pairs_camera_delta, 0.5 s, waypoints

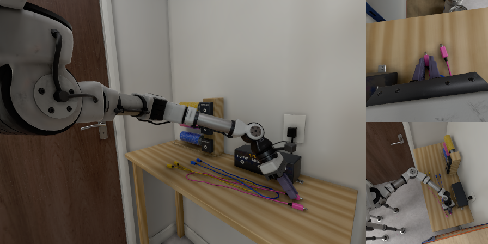R 351 227 524, 48 84 -24, -64 15 -75, 12. Base. Camera 345, -4 -99 -16

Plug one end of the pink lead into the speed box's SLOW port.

position x=-41 y=-48 z=+34 rotation rx=-1.2 ry=-19.6 rz=-3.4 grip=-11
